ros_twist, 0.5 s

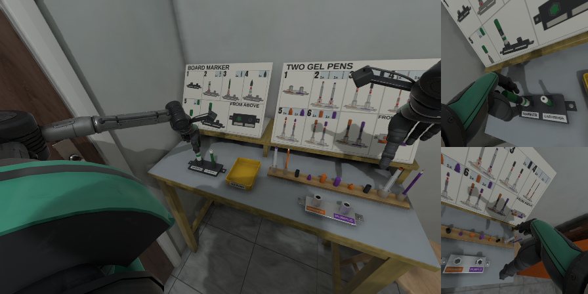R 595 32 227, 0 0 -100, 100 0 0, 96, tips 15 -12 123, 21 106 124, 4 106 125, -13 107 122, -28 104 102. L 420 561 100, -1 0 -100, -66 -75 1, 26, tips 15 -27 124, 24 -67 125, 6 -68 125, -10 -41 62, -22 -40 56. Base. Camera 128 65 492, 53 62 -58, 71 -70 -10

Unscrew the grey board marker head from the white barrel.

right_twist: {linear: {x: 0.000, y: 0.000, z: 0.000}, angular: {x: 0.00, y: 0.00, z: 0.00}}
right_gripper: {position: 0.096}
right_thumb: {thumb_x: 0.000, thumb_y: 0.000, thumb_z: 0.000}
right_index: {index_x: 0.000, index_y: 0.000, index_z: 0.000}
right_middle: {middle_x: 0.000, middle_y: 0.000, middle_z: 0.000}
right_ring: {ring_x: 0.000, ring_y: 0.000, ring_z: 0.000}
right_little: {little_x: 0.000, little_y: 0.000, little_z: 0.000}
left_twist: {linear: {x: -0.003, y: 0.003, z: 0.002}, angular: {x: 0.01, y: 0.01, z: -1.51}}
left_gripper: {position: 0.026}
left_thumb: {thumb_x: 0.000, thumb_y: 0.000, thumb_z: 0.000}
left_index: {index_x: 0.000, index_y: 0.000, index_z: 0.000}
left_middle: {middle_x: 0.000, middle_y: 0.000, middle_z: 0.000}
left_ring: {ring_x: 0.000, ring_y: 0.001, ring_z: 0.003}
left_little: {little_x: 0.001, little_y: 0.000, little_z: 0.003}
cmd_vel: {linear: {x: 0.000, y: 0.000}, angular: {z: 0.000}}
